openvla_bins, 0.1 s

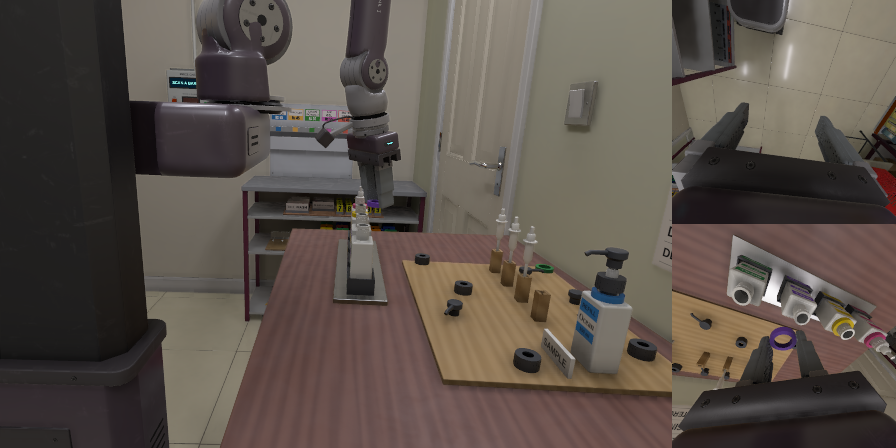R 80 -49 778, 15 92 37, -52 -25 82, 34. L -569 -234 963, -4 97 25, -100 -3 -2, 94. Base. Camera 310, 4 -97 -25

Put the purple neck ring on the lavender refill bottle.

121 128 133 129 118 124 76 128 128 128 128 128 128 255 128 128 128
